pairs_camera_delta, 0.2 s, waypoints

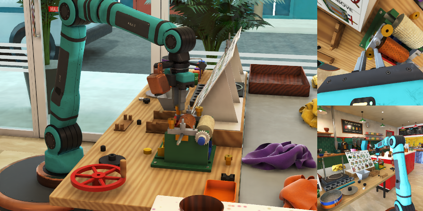R 68 0 1606, 0 96 30, 56 25 -79, 23. Base. Camera 1414, 1 -96 -30

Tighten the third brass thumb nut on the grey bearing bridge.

position x=+1 y=-1 z=+0 rotation rx=-0.1 ry=+29.1 rz=+9.1 grip=-23 | base forward=+0 left=+0 turn_left=+0.0
